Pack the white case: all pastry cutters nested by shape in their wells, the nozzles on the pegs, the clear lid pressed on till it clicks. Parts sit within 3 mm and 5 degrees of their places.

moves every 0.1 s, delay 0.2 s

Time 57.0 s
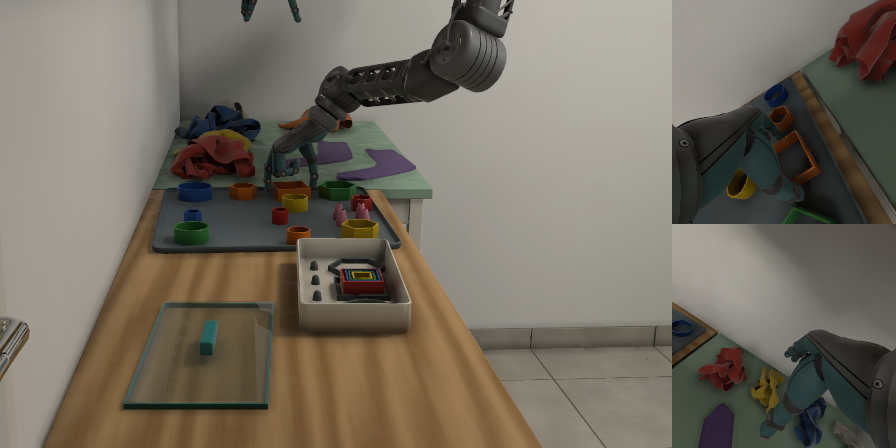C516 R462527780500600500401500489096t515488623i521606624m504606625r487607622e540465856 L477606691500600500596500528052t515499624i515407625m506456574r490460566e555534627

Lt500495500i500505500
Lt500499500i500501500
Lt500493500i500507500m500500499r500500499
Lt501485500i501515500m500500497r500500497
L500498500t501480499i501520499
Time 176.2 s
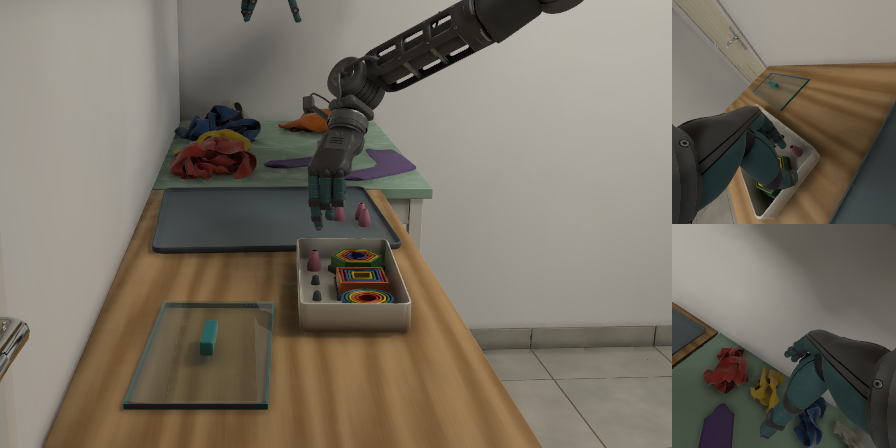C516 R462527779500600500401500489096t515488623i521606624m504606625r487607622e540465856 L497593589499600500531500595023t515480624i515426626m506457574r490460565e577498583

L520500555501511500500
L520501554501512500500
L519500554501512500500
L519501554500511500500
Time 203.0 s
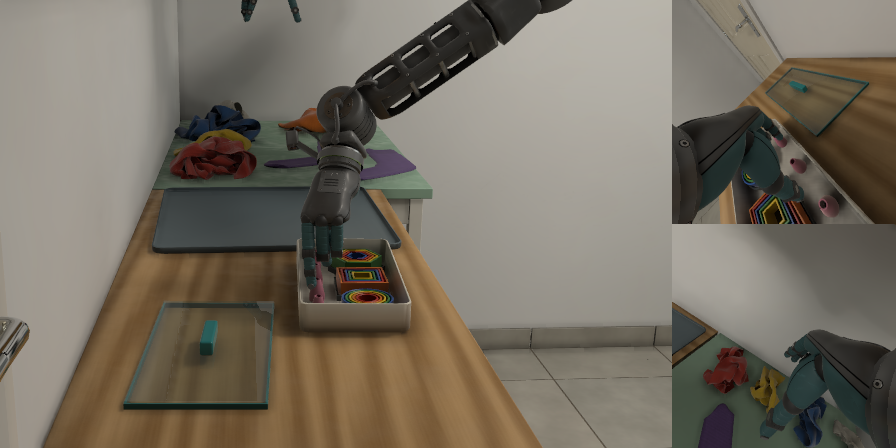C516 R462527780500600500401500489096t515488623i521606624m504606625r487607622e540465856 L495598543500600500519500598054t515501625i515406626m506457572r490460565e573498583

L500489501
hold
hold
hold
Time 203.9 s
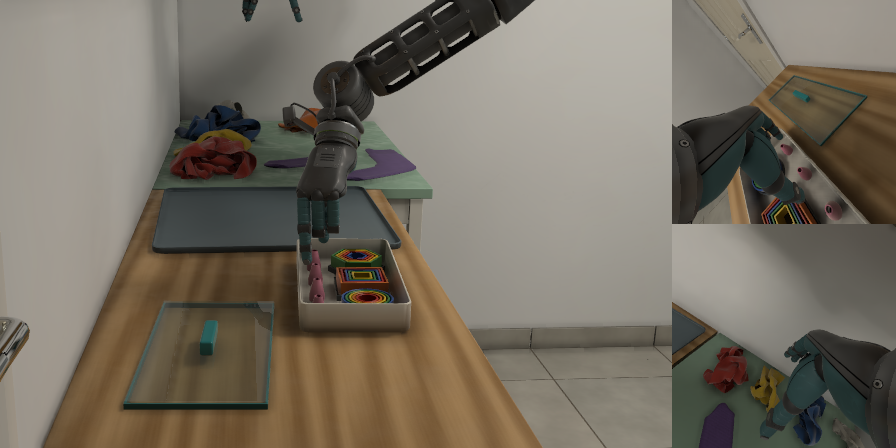C516 R464527778500600500400500491096t515488623i521606624m504606625r487607622e543465852 L491591541500600500522500598055t515502624i515405626m506457574r490460566e572491575

B498560459
B496565456
B493566456
B491563457
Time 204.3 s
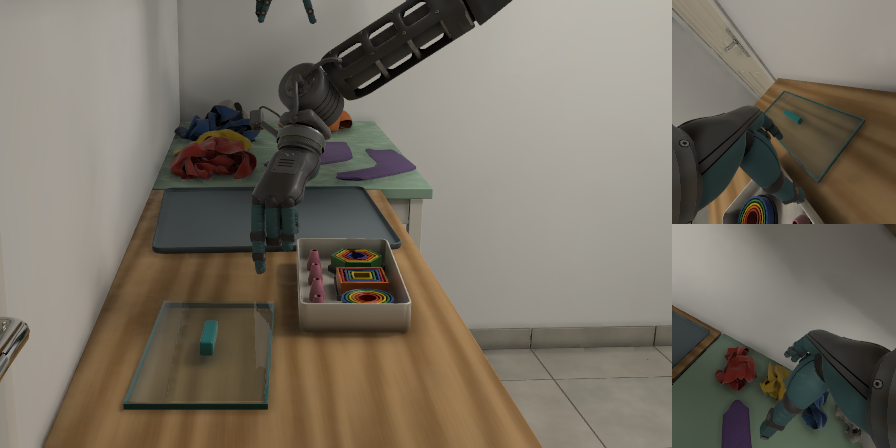C516 R472527768500600500400500501096t515488623i521606624m504606625r487607622e556465838 L478591530500600500531500595055t515502624i515405626m506457574r490460566e563491559

B491556461
B492546468
B493534477
B495520486
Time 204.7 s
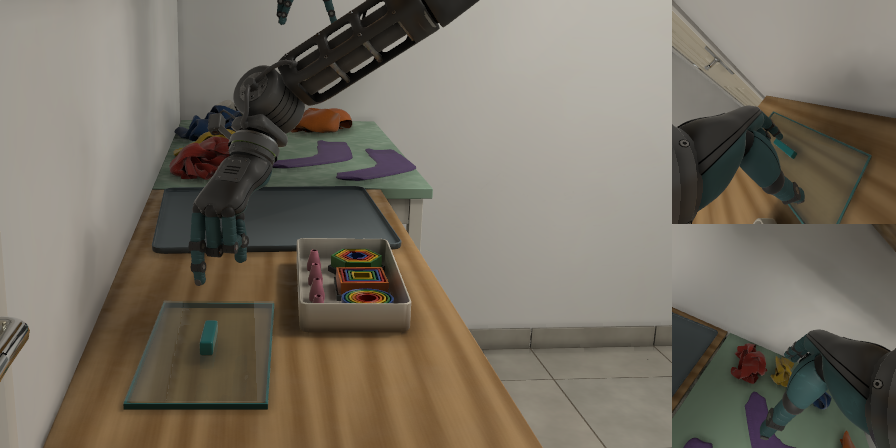C516 R486527754500600500401500513096t515488623i521606624m504606625r487607622e580465810 L460590516500600500542500591055t515501624i515405626m506457574r490460566e547491532

hold
L500501502
hold
hold
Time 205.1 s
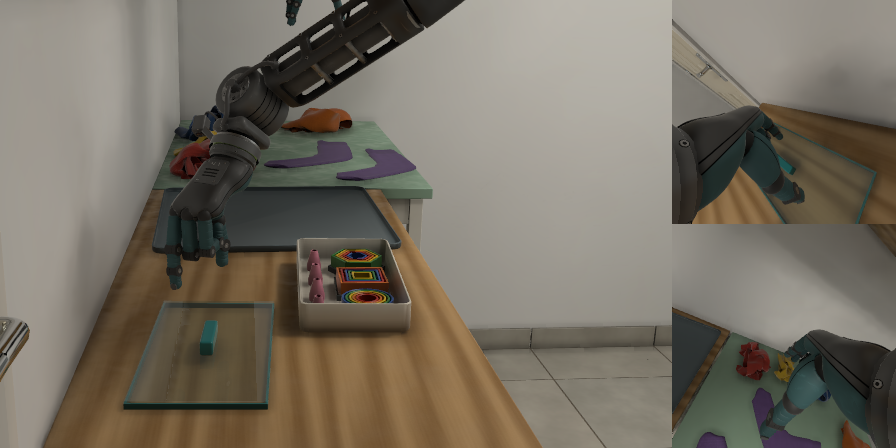C516 R488527751500600500401500516096t515488623i521606624m504606625r487607622e584465804 L457591515500600500545500589055t515501624i515405626m506457574r490460566e544491528

hold
hold
hold
L502505494500493500500
L503509487500486500500
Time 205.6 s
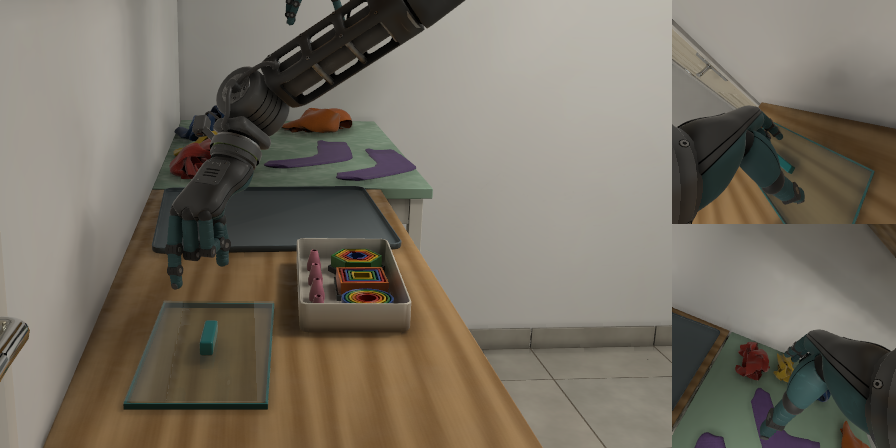C516 R488527751500600500401500516096t515488623i521606624m504606625r487607622e584465805 L458591515500600500545500589055t515501624i515405626m506457574r490460566e544491528

L504512484500482500500
L504512484500482500500
L504512484500482500500
L504511484499483500500
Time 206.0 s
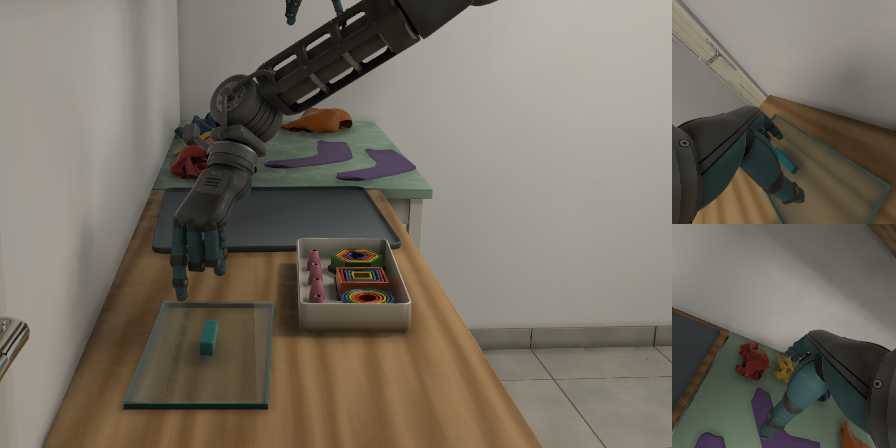C516 R488527751500600500401500516096t515488623i521606624m504606625r487607622e584465805 L459594510500600500527500596055t515501624i515405626m506457574r490460566e543497532

L504511484499483501500
L504511485499484501500
L503507490500489500500
hold
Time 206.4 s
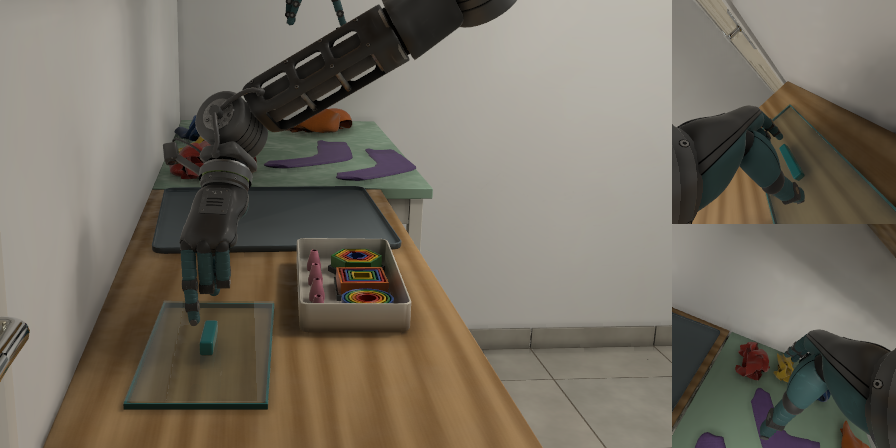C516 R488527751500600500401500516096t515488623i521606624m504606625r487607622e584465805 L461599503500600500503500600055t515501624i515405626m506457574r490460566e539503537

L500500499
hold
L501501500
L502503498499499500500
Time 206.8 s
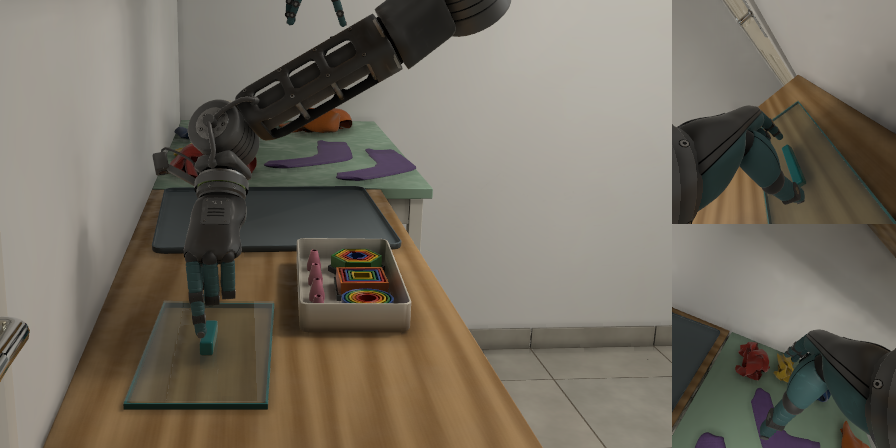C516 R488527751500600500401500516096t515488623i521606624m504606625r487607622e584465805 L462600502500600500496499600055t515501624i515405626m506457574r490460566e538504537

L503507496499498500500
L502512497
L500514499
L500513500
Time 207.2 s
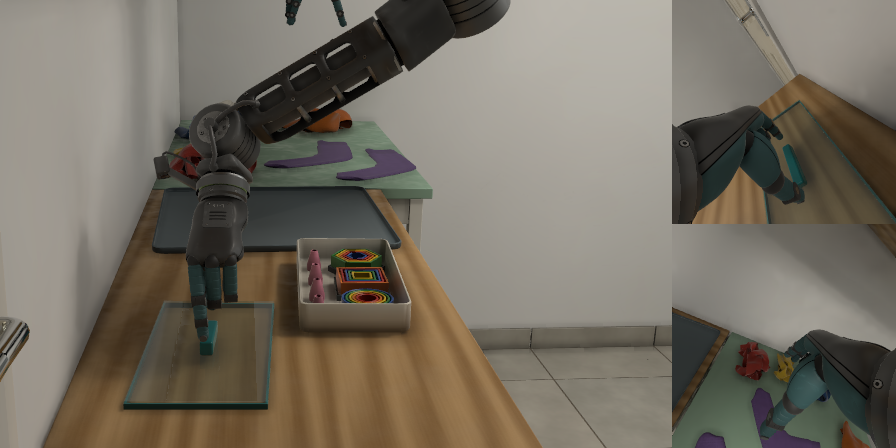C516 R488527751500600500401500516096t515488623i521606624m504606625r487607622e584465805 L462602501500600500495500600055t515501624i515405626m506457574r490460566e538505538

L500509500
L500505500
hold
hold
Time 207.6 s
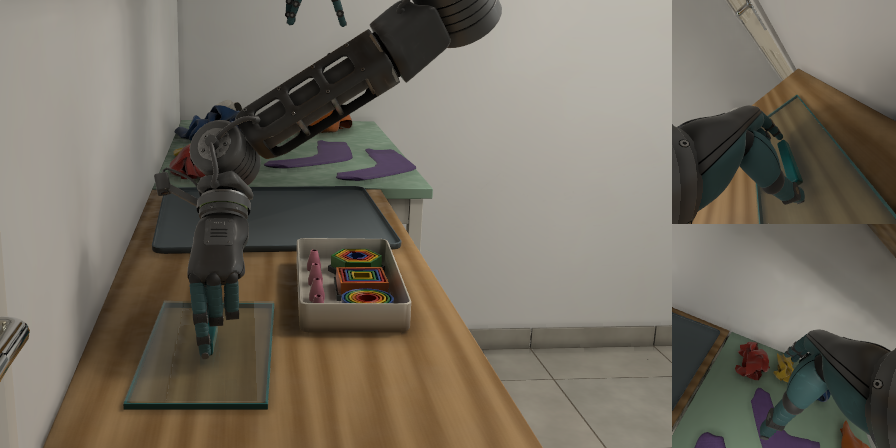C516 R488527751500600500401500516096t515488623i521606624m504606625r487607622e584465805 L463607501500600500494500600055t515501624i515405626m506457574r490460566e536508541

hold
Lt500495500i500503499
hold
Li500503500
Lt500496500i500506500
Lt500496500
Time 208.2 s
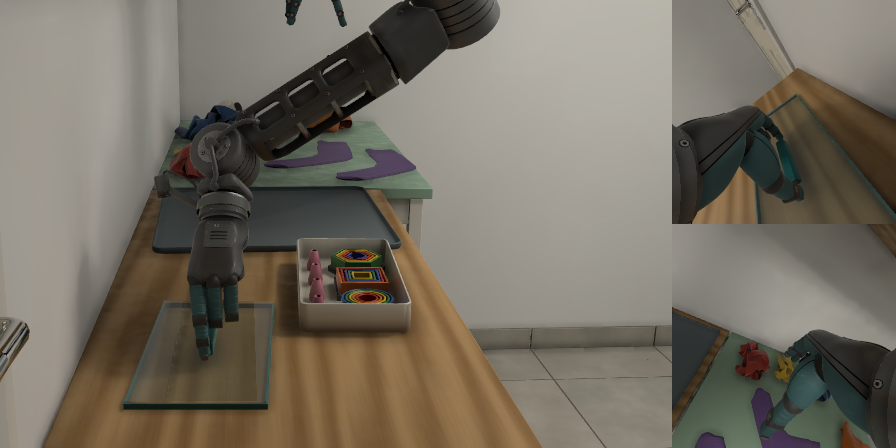C516 R488527751500600500401500516096t515488623i521606624m504606625r487607622e584465805 L462607501500600500494500600050t515497624i515408625m506457574r490460566e536509542

Lt500496500
Lt500499500i500501500
Lt501489500i501511500m500500499r500500499
Lt501478499i501522499m500500497r500500497
Lt501469497i502530496
L500496500m500500497r500500497
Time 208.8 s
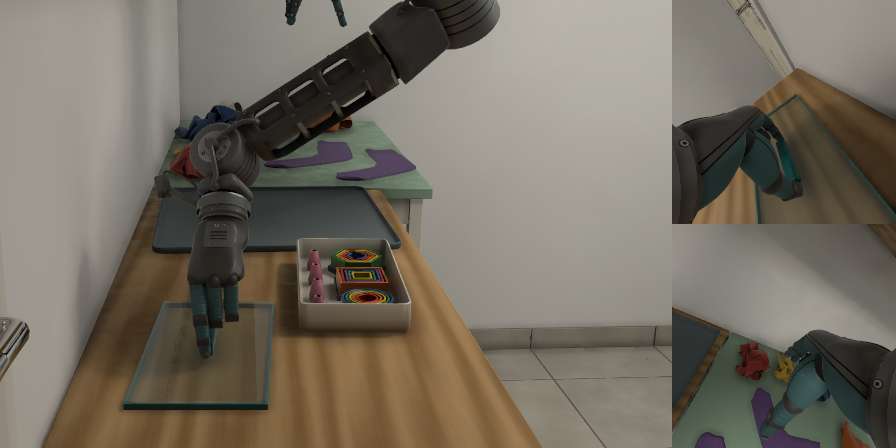C516 R488527751500600500401500516096t515488623i521606624m504606625r487607622e584465805 L463607501500600500494500600045t515495624i515413625m506457574r490460566e536509542

L500488500t502469496i503529495m500500497r500500497
L500476499m500500497
L500464500m500500497r500500497
L506463506m500500497r500500497e513472476
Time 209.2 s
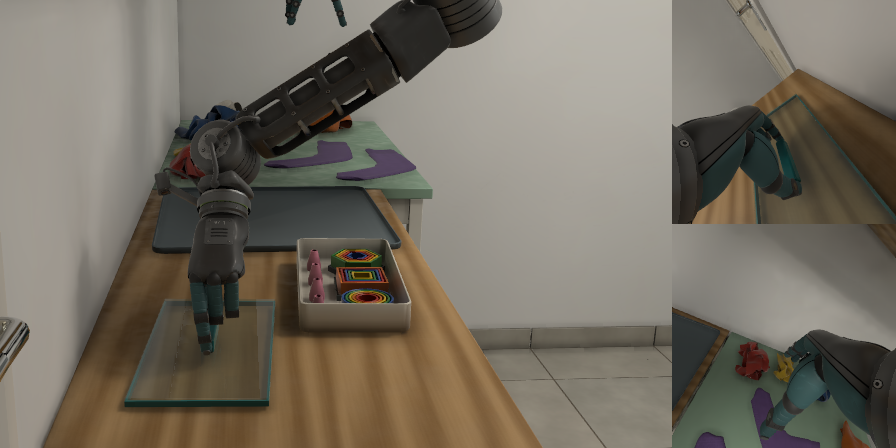C516 R488527751500600500401500516096t515488623i521606624m504606625r487607622e584465805 L462604501500600500494500600043t515494625i515415626m506457570r490460561e538506539

L517473518e515472477
L526487529501499499500m500500497r500499498e516476481
L530496535
L530499535
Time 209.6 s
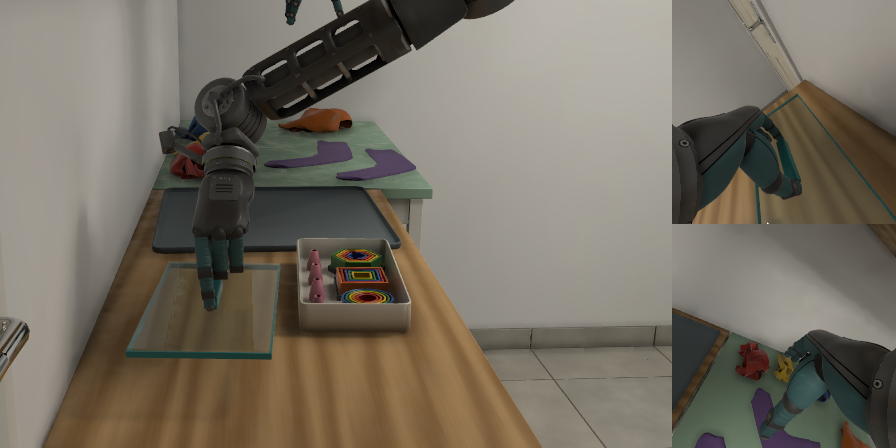C516 R488527751500600500401500516096t515488623i521606624m504606625r487607622e584465805 L465592503500600499495501600043t515493625i516415626m507457566r490460558e543497532

L530500534m500499498r500499499
L530500534
L530500534
L530500534m500499499r499499499
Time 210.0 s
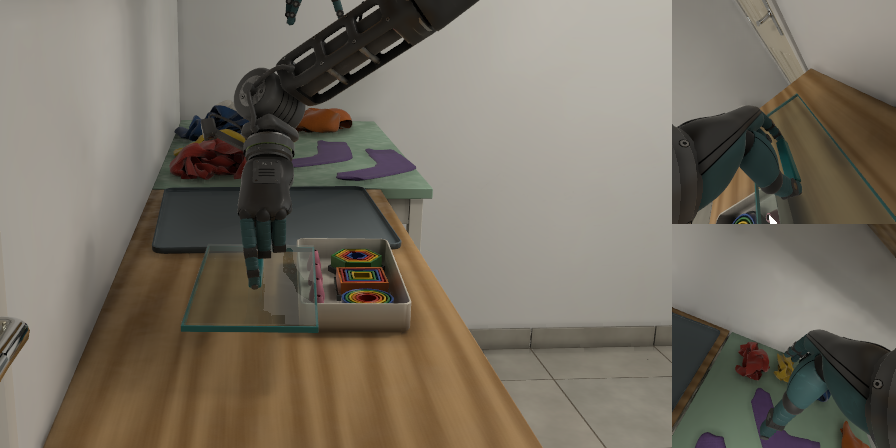C516 R488527751500600500401500516096t515488623i521606624m504606625r487607622e584465805 L477591518500600499494501600043t515493625i516415626m507456564r490459557e548491527

L530500534
L529499534
L529499534
L530500534501499500500
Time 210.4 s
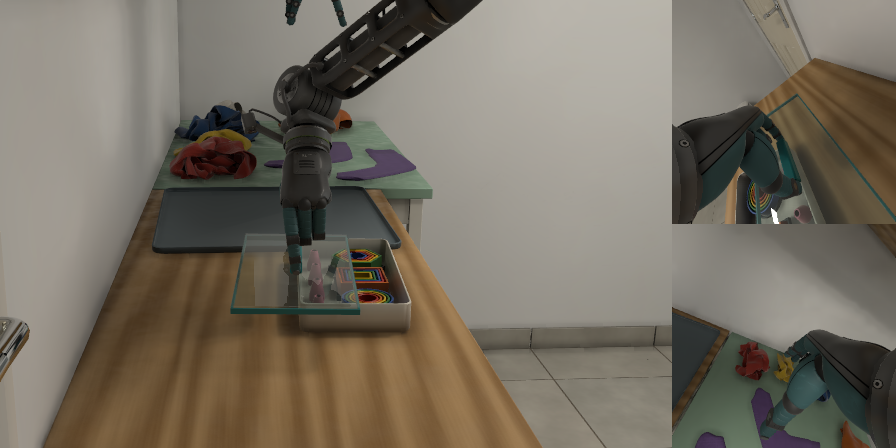C516 R488527751500600500401500516096t515488623i521606624m504606625r487607622e584465805 L488591532500600499494501600043t515493625i516415626m507455562r489457556e551488525

L530502534
L526504530
L519508522
L511507513
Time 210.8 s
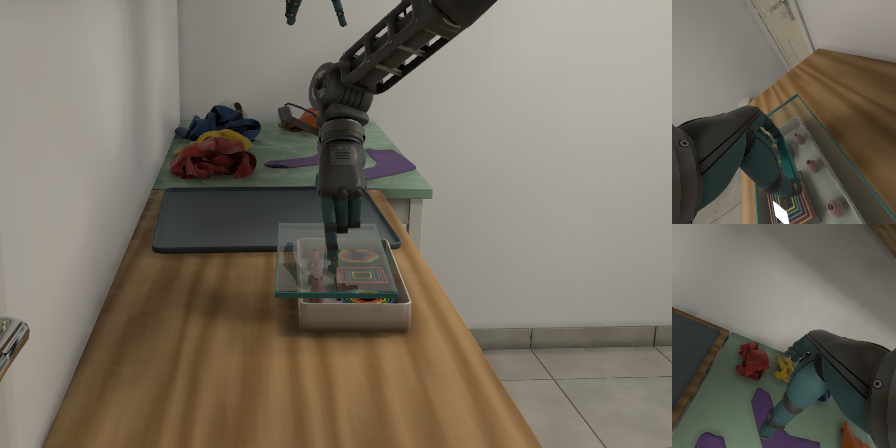C516 R488527751500600500401500516096t515488623i521606624m504606625r487607622e584465805 L501591548500600500493500600044t515493625i516415626m506455562r489457556e555490526

L504504505
Lt504469496
hold
hold
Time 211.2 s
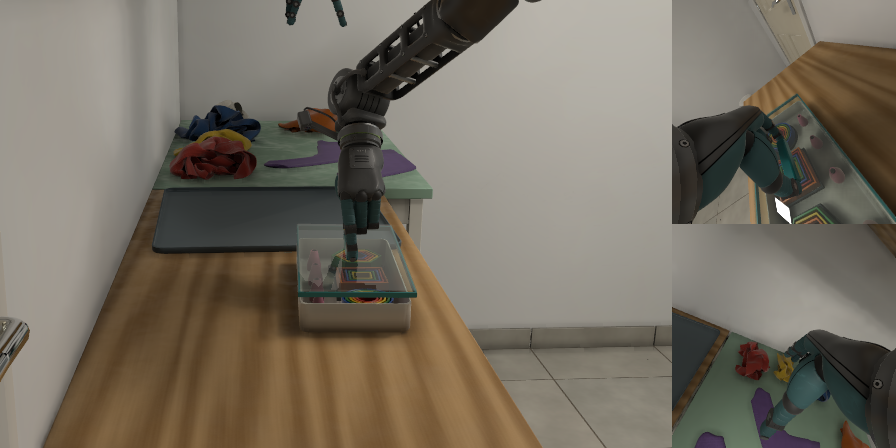C516 R488527751500600500401500516096t515488623i521606624m504606625r487607622e584465805 L505594553500600500493500600044t515493625i516415626m506455562r489457556e556493527

L496500498501500498500
L493501495502500496500
L493501495502499495500
L496503496
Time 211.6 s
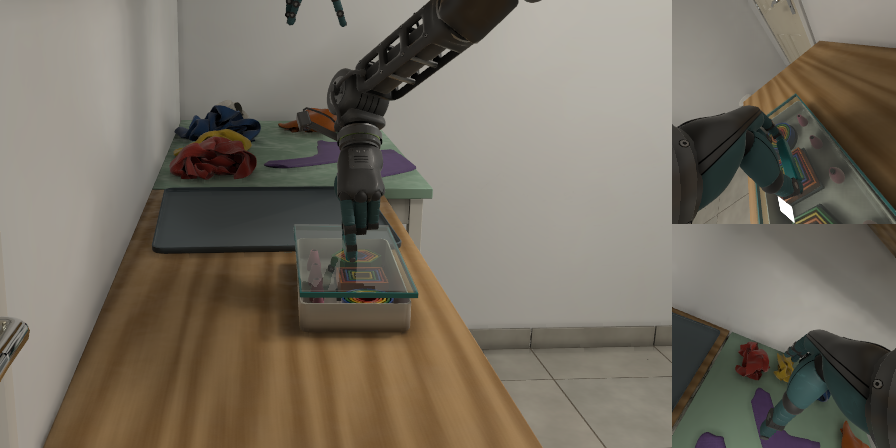C516 R488527751500600500401500516096t515488623i521606624m504606625r487607622e584465805 L505594553501600500493500600044t516494625i516415626m506455562r489457556e556493527

L499505498501500498500
L500505500t501469496
L502503502
L504501505
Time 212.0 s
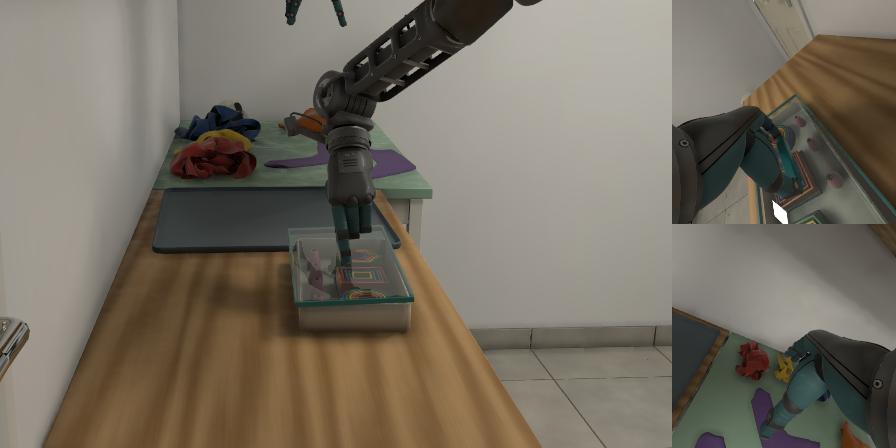C516 R488527751500600500401500516096t515488623i521606624m504606625r487607622e584465805 L503595551506600503492498600044t516494625i516415626m506455562r489457556e555494527

L505500505
L504500504
L503501502499500501500
L502502501498500502500e499501501
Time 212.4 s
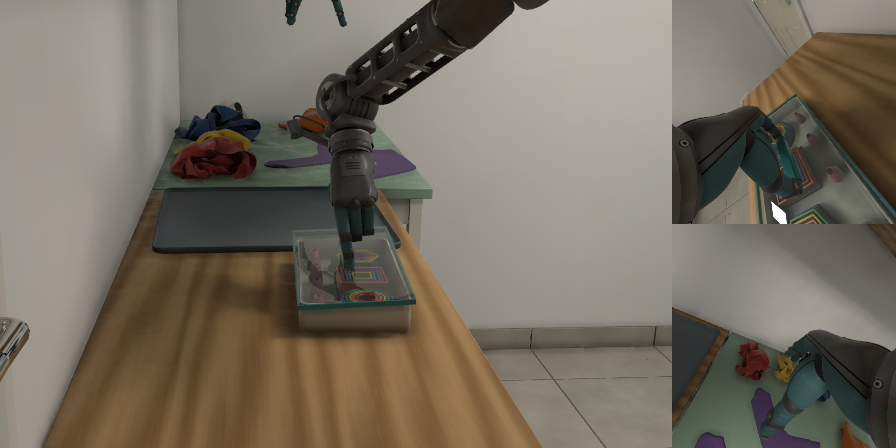C516 R488527751500600500401500516096t515488623i521606624m504606625r487607622e584465805 L504596552506600503493497600044t516494625i516415626m506455562r489457556e555495528

L501503501498500503500
L501503501498500503500
L501503500499500503500
hold
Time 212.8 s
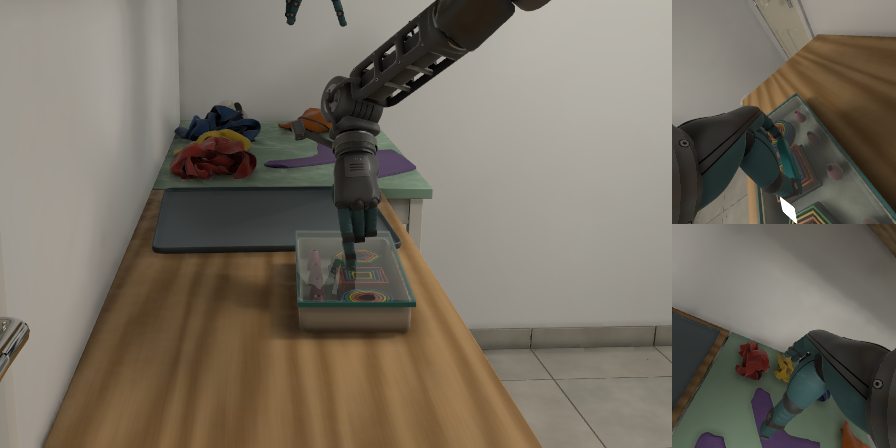C516 R488527751500600500401500516096t515488623i521606624m504606625r487607622e584465805 L505597553504600501493499600044t515494625i516415626m506455562r489457556e555496528

hold
L500500500
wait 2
L500503500500500499500
L500506500499500498500
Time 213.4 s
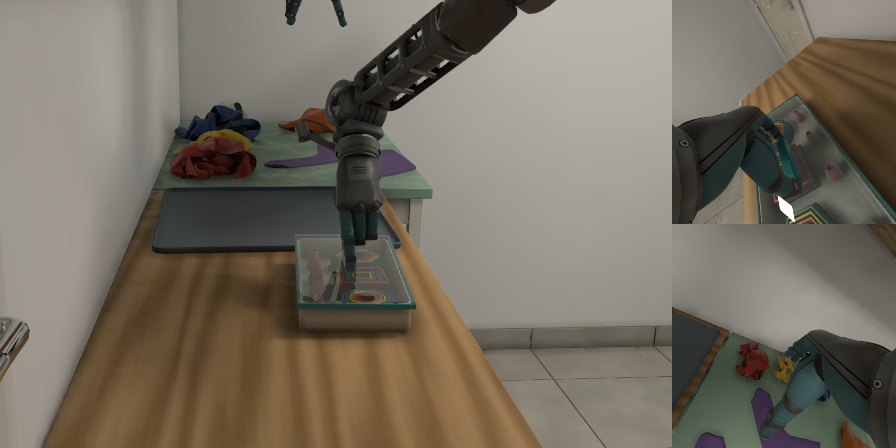C516 R488527751500600500401500516096t515488623i521606624m504606625r487607622e584465805 L505598553501600500493500600044t515494625i516415626m506455562r489457556e556497529

L500508500
L501511500500500499500
L502513501
L502513501
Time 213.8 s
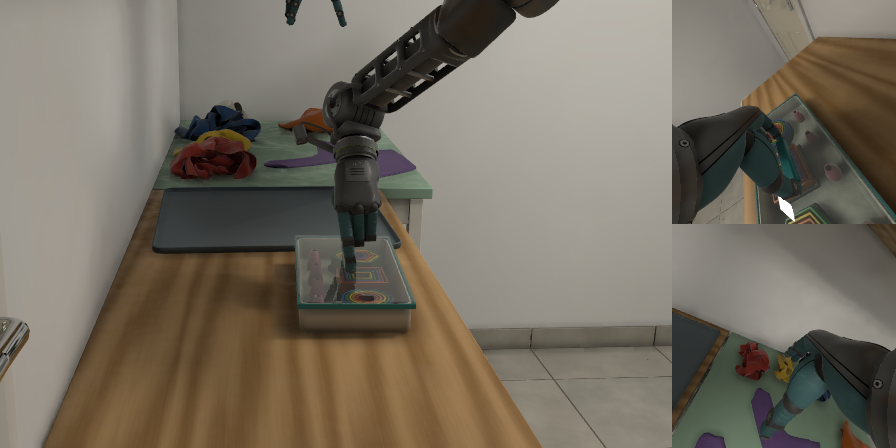C516 R488527751500600500401500516096t515488623i521606624m504606625r487607622e584465805 L505598553503600499493501600044t514494625i515415625m506455562r489457556e556498529

hold
L503512501
L503507502
L503502502
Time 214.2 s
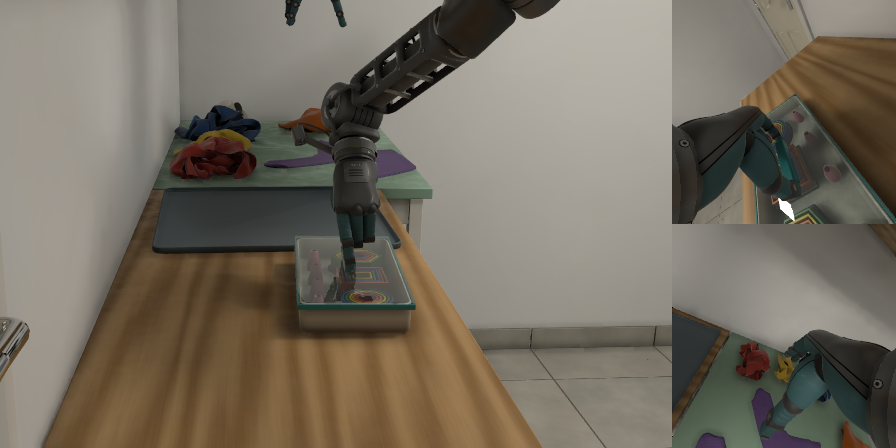C516 R488527751500600500401500516096t515488623i521606624m504606625r487607622e584465805 L504599553502600499493501600044t513495624i514416625m506455562r489457556e556498530

L503501501
L502501501
Lt501469496
hold
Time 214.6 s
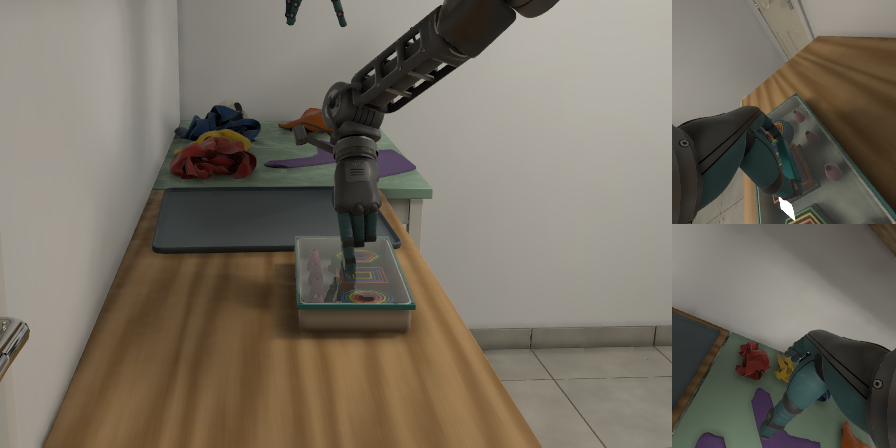C516 R488527751500600500401500516096t515488623i521606624m504606625r487607622e584465805 L505599553503600500493501600044t515495624i516416625m506455562r489457556e556498529

L500500500
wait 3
L501501501t501473497i501525497
L501502501t500489500i500510500
Lt500501500i500499500
Lt500503500i500498500
Lt500505500i500496500
L501500501t500514500i500485500m500501504r500501504
L501493501t501518497i501478497m500502507r501502506
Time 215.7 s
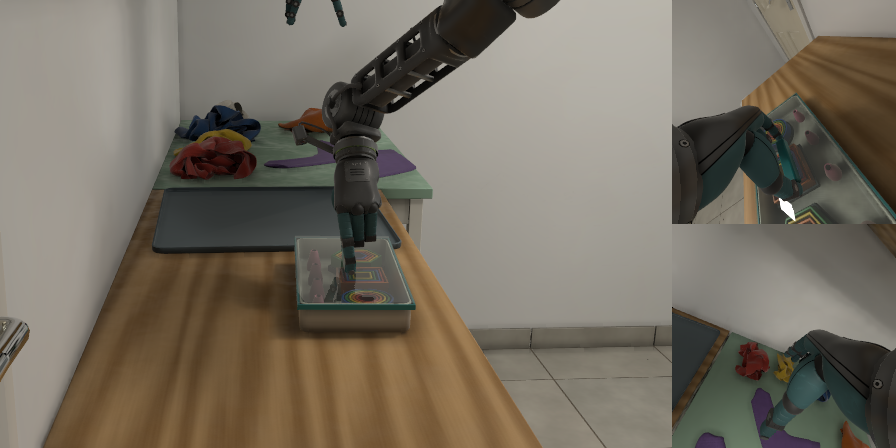C516 R488527751500600500401500516096t515488623i521606624m504606625r487607622e584465805 L505599553503600499493501600047t515496624i515413625m506455562r489457556e556498529

L501484501t500513498i501482496m500502508r501503507
L502471502t500505499i500494498m500501507r500501505
L505463506i499501500m500500505r500500504
L510460513
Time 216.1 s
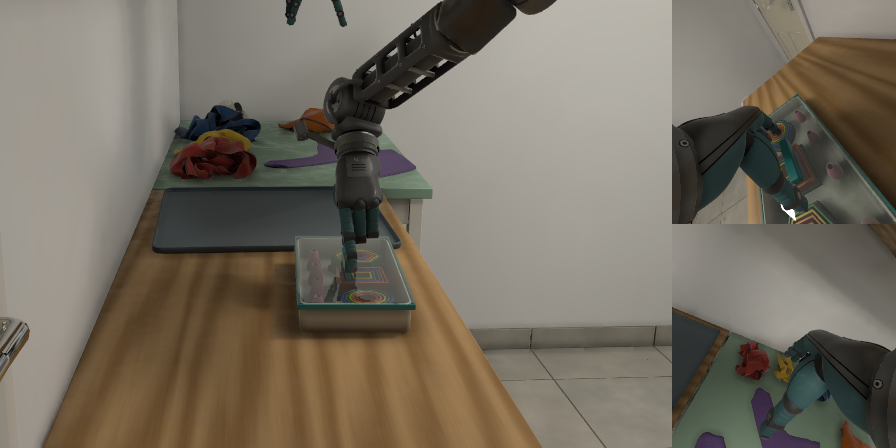C516 R488527751500600500401500516096t515488623i521606624m504606625r487607622e584465805 L505596553503600499493501600073t516513622i516393623m507457569r490459561e556496528

L514462520i500502501r500500502
L517463523
L517464523500499499500
L515469519
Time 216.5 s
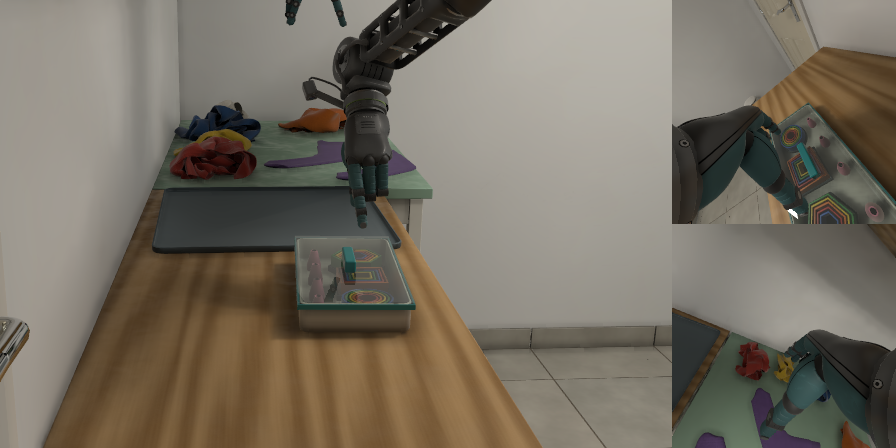C516 R488527751500600500401500516096t515488623i521606624m504606625r487607622e584465805 L509580558503600499493501600072t515513623i515394623m506457574r490459565e554486524

L512476515
L507486508
L502495503
hold
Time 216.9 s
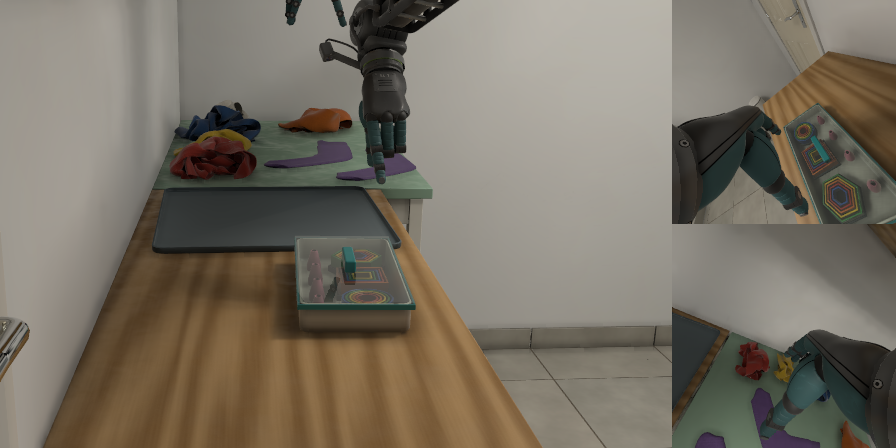C516 R488527751500600500401500516096t515488623i521606624m504606625r487607622e584465805 L515567567503600499493501600072t515513623i515395624m506457574r490460566e552480523

hold
hold
hold
hold
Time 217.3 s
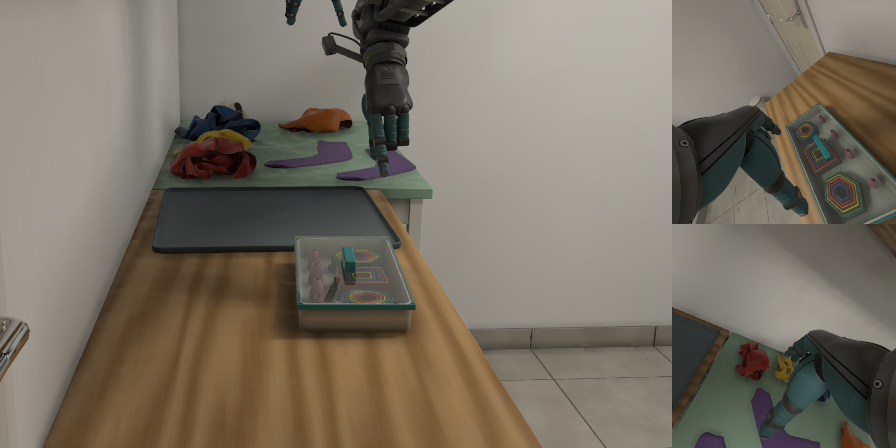C516 R488527751500600500401500516096t515488623i521606624m504606625r487607622e584465805 L515566567503600499493501600072t515513623i515395624m506457574r490460566e552480523

hold
hold
hold
hold
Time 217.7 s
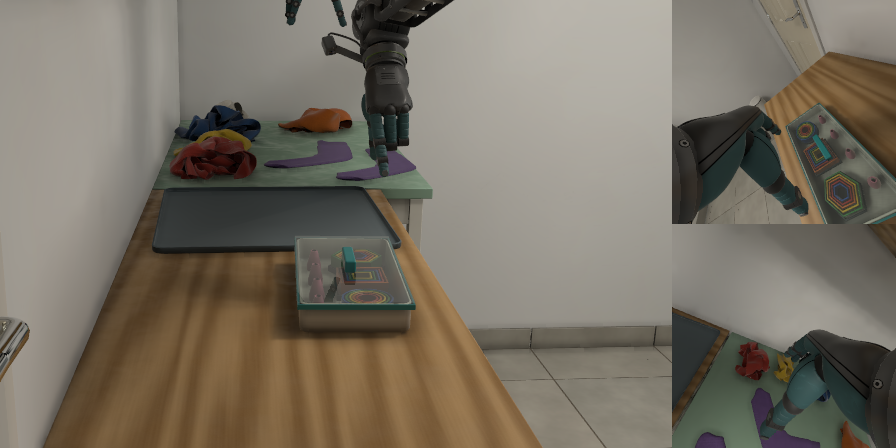C516 R488527751500600500401500516096t515488623i521606624m504606625r487607622e584465805 L515566567503600499492501600072t515513623i515395624m506457574r490460566e552481523

hold
hold
hold
hold
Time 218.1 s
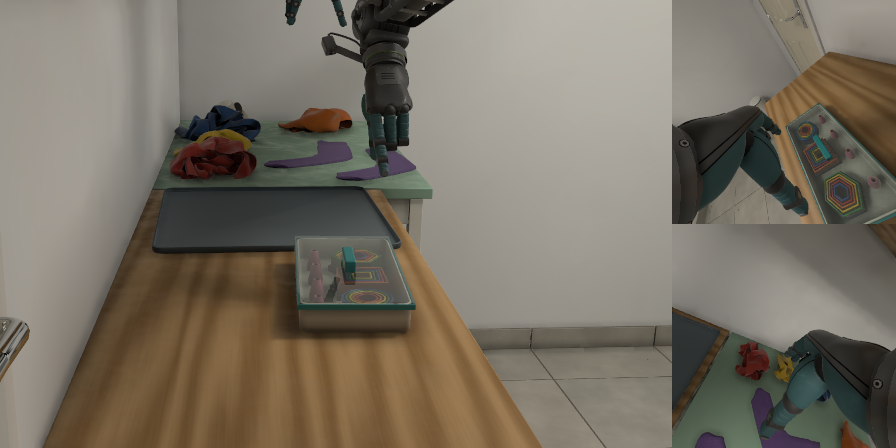C516 R488527751500600500401500516096t515488623i521606624m504606625r487607622e584465805 L515566567503600499492501600072t515513623i515395624m506457574r490460566e552481523

done
